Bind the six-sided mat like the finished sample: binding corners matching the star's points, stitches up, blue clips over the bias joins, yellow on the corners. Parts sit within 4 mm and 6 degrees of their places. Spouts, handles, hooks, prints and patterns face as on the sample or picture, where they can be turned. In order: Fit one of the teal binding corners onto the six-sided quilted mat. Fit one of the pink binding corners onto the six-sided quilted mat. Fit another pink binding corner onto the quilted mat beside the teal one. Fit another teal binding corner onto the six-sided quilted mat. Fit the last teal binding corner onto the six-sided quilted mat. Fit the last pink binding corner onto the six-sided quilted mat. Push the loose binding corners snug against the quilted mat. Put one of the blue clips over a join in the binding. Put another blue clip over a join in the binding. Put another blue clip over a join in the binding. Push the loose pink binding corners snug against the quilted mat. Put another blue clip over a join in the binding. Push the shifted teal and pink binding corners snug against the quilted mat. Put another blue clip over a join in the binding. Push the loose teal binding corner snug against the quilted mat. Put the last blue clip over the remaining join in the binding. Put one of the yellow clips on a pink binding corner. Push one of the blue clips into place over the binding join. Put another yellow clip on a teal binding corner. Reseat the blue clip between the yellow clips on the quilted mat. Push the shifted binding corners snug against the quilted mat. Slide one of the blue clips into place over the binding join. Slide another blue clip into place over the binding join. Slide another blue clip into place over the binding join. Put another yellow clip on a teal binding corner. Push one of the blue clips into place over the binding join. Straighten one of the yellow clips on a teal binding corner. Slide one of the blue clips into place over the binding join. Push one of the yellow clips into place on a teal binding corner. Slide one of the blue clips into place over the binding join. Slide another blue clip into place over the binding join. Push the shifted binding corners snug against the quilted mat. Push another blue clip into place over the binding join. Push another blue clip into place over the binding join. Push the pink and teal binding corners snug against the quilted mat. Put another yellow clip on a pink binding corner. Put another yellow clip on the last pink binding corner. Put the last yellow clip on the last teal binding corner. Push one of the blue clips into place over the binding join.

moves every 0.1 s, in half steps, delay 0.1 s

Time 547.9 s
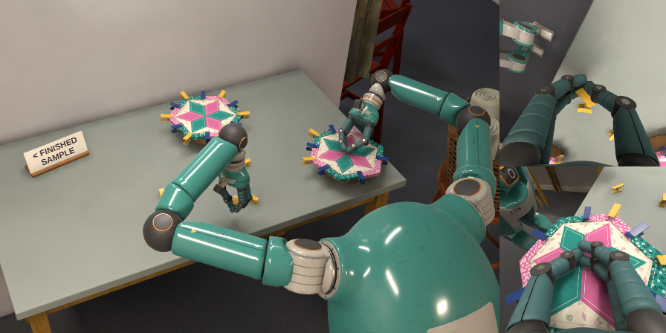C542 R586822636454556432422511562000t500492644i512502646m488499643e669787626 L511824577505600500419504558000t500509645i512498645m488492647e467785522

Rm500505503 L620494533500512496500e538488591
L620496533500512496500e548484592
L617498532501510497500e558494594
L621500535503510496500e566498592
Rt500499500 L620504533501510497500
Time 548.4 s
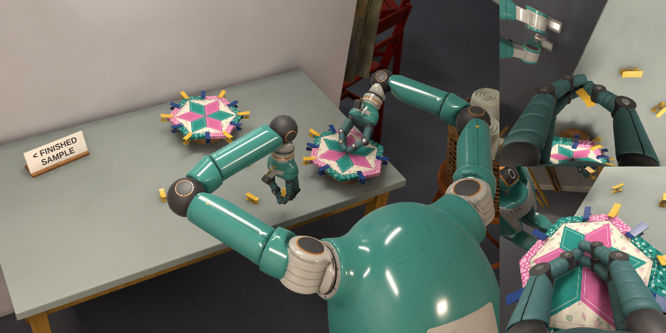C542 R586822636454556432422511562000t500492644i512501646m488499643e669787626 L543823585507600500425505566000t500509645i512498645m488492647e481783547

L617502532501512497500
Rm500505503 L612506530501512497500
L595508528501508497500t500496499m500507497
L572512527501506497500
L542512527
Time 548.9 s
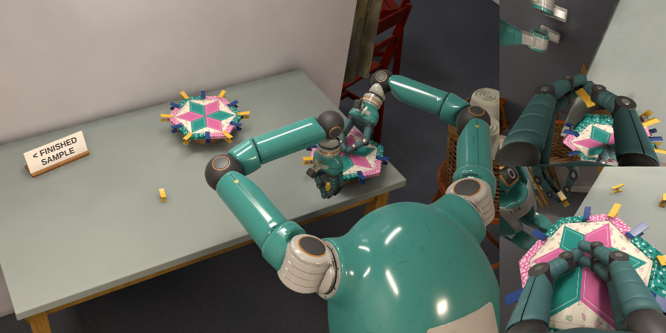C542 R586822636454556432422511562000t500491644i512501646m488499642e669787626 L572824592509600499431506572000t500509645i512498645m488492647e501783565

L520514528
L507512521
hold
Rm500506504 L500502504502500499500
L499500503
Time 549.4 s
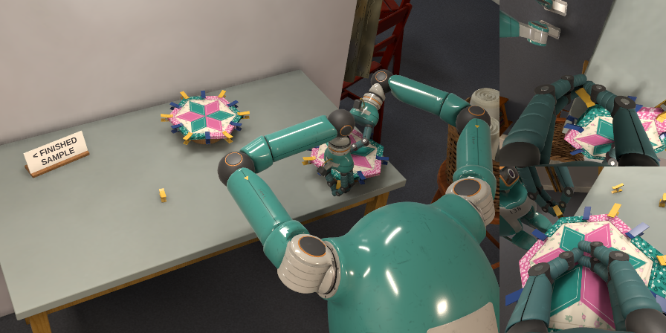C542 R586822636454556432422511562000t500491644i512501646m488499642e669787626 L576826596509600500432507573000t500509645i512498645m488492647e504785567

hold
L503500505497502499500
L506498511495502498500
L508498519
L509498525
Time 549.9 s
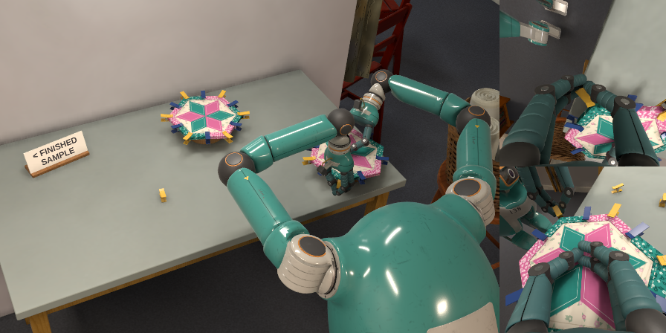C542 R586822636454556432422511562000t500491644i512501646m488499642e669787626 L577826597510599498433508573000t500509645i512498645m488492647e505785567

L508500527
L505500531500502500500
L505500531
L506498533t500499500m500509496
L507498530502498499500
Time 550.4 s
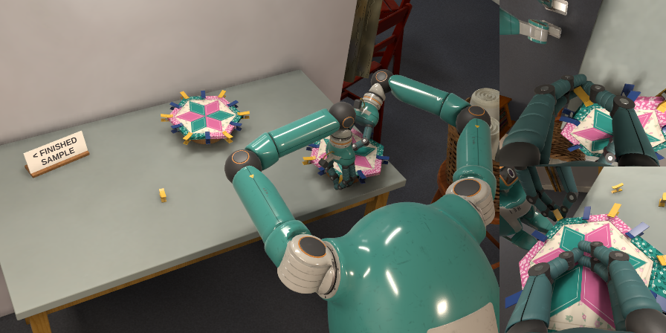C542 R586822636454557432422511562000t500491644i512501646m488499642e669786626 L579826603510599497434509574000t500507645i512496646m488487649e510784569

Rm500506504 L504500525t500497498m500511496
hold
hold
hold
L500502509502502499500t500494498i500504499m500512496
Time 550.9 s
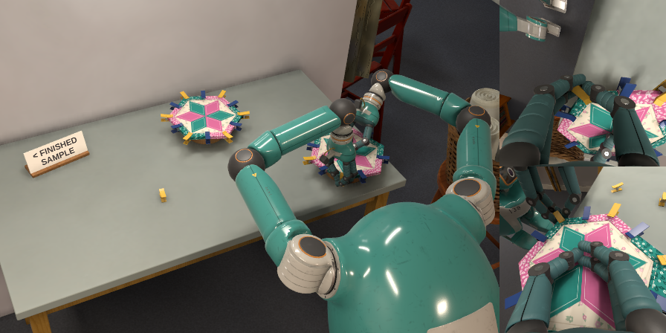C542 R586822636454557432422511562000t500491644i512501646m488499642e669786626 L579825605510599497433509574000t500508644i512496646m488487649e511784570

L500502509502506499500t500493497i500505498m500513495
L501502511502508499500
L501500511502510499500
L500500509502510499500
L500502509503508501500
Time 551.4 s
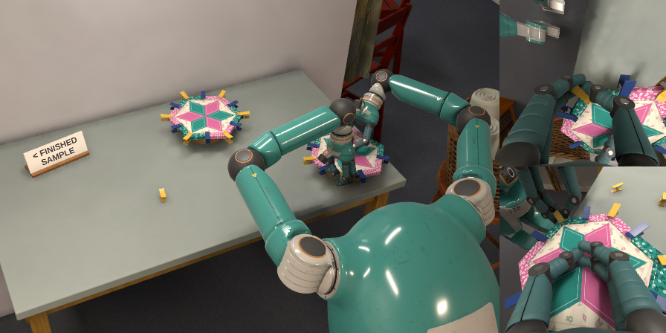C542 R586822636454557432422511562000t500491644i512501646m488499642e669786626 L579825606511599497440509579000t500507644i512496646m488487649e511784570

hold
hold
L501500506500502500500
L499500503502504499500e494492497
Rt500499500 L499500503502506499500
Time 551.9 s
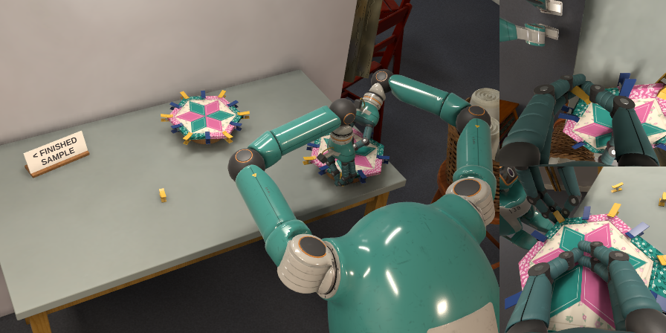C542 R586822636454557432422511562000t500491644i512501646m488499642e669786626 L579825606510599497442508581000t500507644i512496646m488487648e511784570

L500500504500506500500
L500502504500506500500
L500502504500508500500
L500502504500508500500
L500502504500508500500
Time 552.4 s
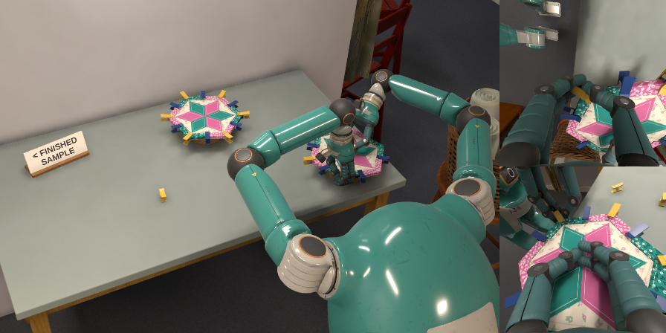C542 R586822636454557432422511562000t500491644i512501646m488499642e669786626 L579825606510599497448508585000t500507644i512497646m488488648e510784570

L500502504502508499500
hold
hold
L499502503500502500500t500495498i500503499m500509497
Lt500498499i500501499m500503499
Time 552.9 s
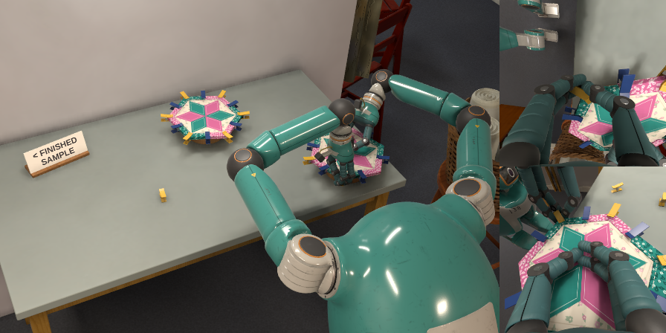C542 R586822636454557432422511562000t500491644i512501646m488499642e669786626 L579825606511599498451507587000t500507644i512497646m488488648e510784569

L500502500t500501500i500499500m500499500
L501502497t500502500i500498500m500498500
L497502490t500503500i500496500m500496500
L494500481t500504500i500495500m500495500
Rt500501500 L492492473t500514501i500485501m500489499
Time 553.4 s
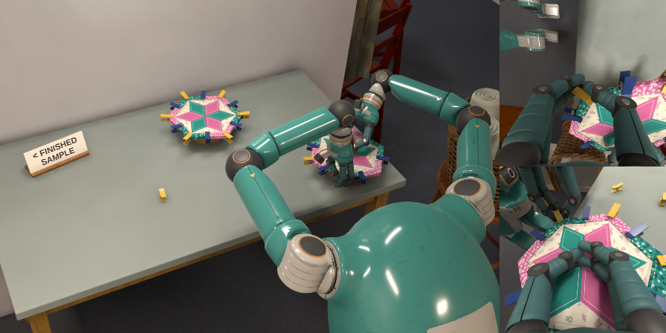C542 R586822636454557432422511562000t500491644i512501646m488499642e669786626 L578825604511599498451507587003t500510645i512494645m488485648e509784569

L492484473i500485501m500491498
L488472486499506503500m500495499
L479464502500512504500t500504500m500499499
L464474517503524505500m500501500e485472490
L446494527505534509500e478470485
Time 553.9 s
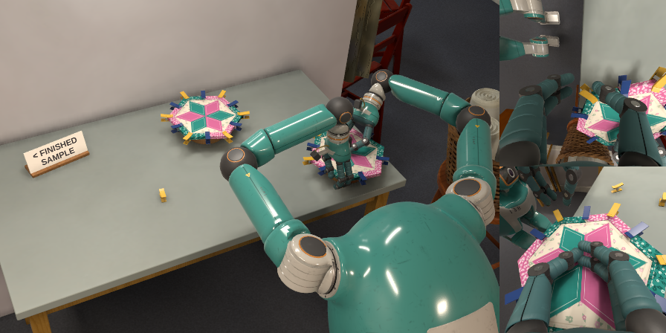C542 R586822636454557432422511562000t500491644i512501646m488499642e669787626 L573819601508600498460505591028t500523646i512479647m488477647e505780567

L437512534503540510500e478480485
L439522535503540510500
L457528530502530508500
L477530524501520506500
L498522522502510504500
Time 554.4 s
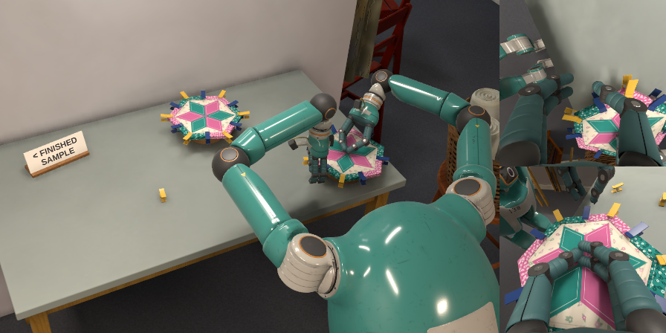C542 R586822636454557432422511562000t500491644i512501646m488499642e669786626 L560824608500600499488501599028t500523646i512479647m488478647e501779564

L510514519
L511508512
hold
hold
hold
hold
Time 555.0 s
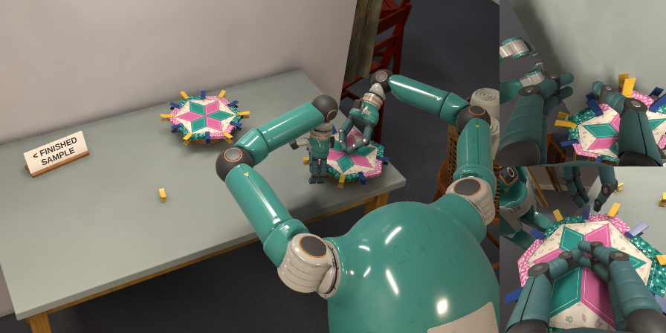C542 R586822636454557432422511562000t500491644i512501646m488499642e669786626 L562826611500600500490500599028t500523646i512479647m488478647e503780566

hold
L500502504
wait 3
L505500509
L510500515
L514500517
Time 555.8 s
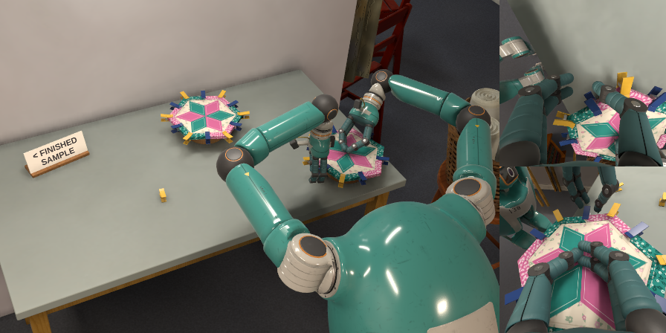C542 R586822636454557432422511562000t500491644i512501646m488499642e669786626 L562826612500600500490500599028t500523646i512479647m488478647e505780566

L516500516
L515500515
L513502511
L508502507
hold
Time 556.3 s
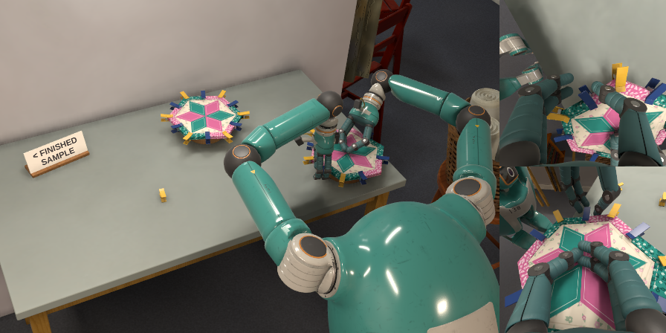C542 R586822636454557432422511562000t500491644i512501646m488499641e669786626 L565825615500600500489500599026t500521645i512479647m488478647e508780568

Rt500499500 L505502504
Rt500499500 Lt500503501
Rt500500501
Rt500501500 Lt500498501i500504500m500505500
Lt500496501i500505500m500506500
hold
Lt500495500i500505500m500506500
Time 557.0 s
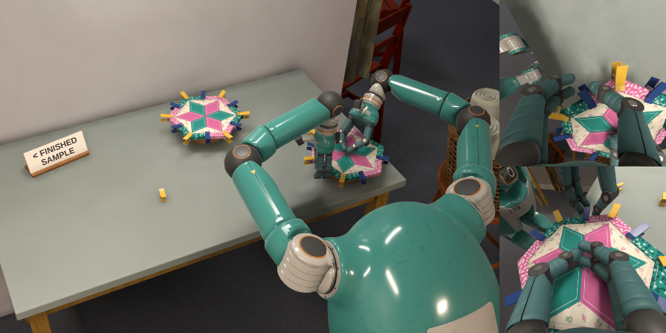C542 R586822636454557432422511562000t500491644i512501646m488499642e669786626 L566825615500600500489500599018t500517646i512482647m488482647e509780569

Lt500495500i500505500m500506500
Lt500495500i500505500m500506500
Lt500495500i500505500m500506500
Lt500495500i500505500m500506500
Lt500495500i500505500m500506500
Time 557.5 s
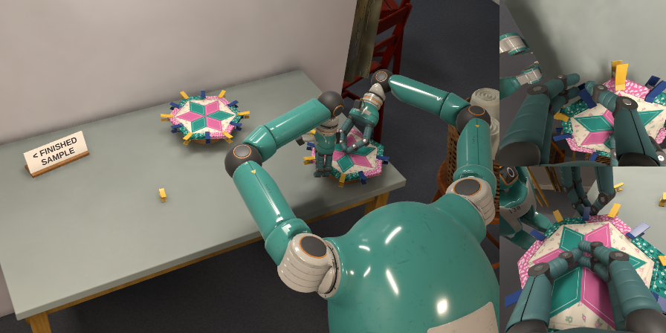C542 R586822636454557432422511562000t500491644i512501646m488499642e669786626 L566825615500600500490500599004t500511646i512489647m488490647e509780569

Lt500500499i500505500m500501500
Lt500501499i500505500
Lt500496498i500501499m500505498
Lt500491497i500502498m500507497
hold
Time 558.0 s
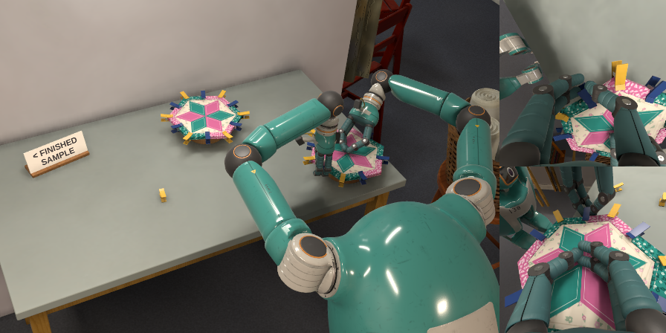C542 R586822636454557432422511562000t500491644i512501646m488499642e669786626 L566825615500600500490500599000t500510645i512494646m488491647e509780569

hold
hold
L501502502500498500500t500491497i500502500m500509497
L501502502500496500500t500491496i500503499
L503502501500494500500
L502502499500492500500m500510496
